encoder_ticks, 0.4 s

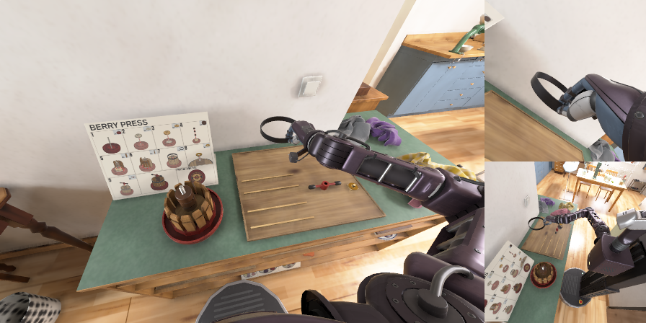R joints 52 75 -56 129 19 -56 72, 522 -259 1030, 52 1 -85, 85 -2 52, 0, tips 12 34 104, 19 44 106, 6 46 105, -8 36 46, -19 35 43. Torso joints 663. Base. Camera 129 -18 1384, 67 -13 -74, -19 -98 0
2636,2900,1407,3515,2266,1413,2862,0,12,34,104,19,44,106,6,46,105,-8,36,46,-19,35,43,663,0,0,2048

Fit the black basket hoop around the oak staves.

2773,2840,1354,3533,2512,1569,2629,0,20,63,88,16,28,98,4,29,94,-8,36,46,-18,35,42,662,0,0,2048
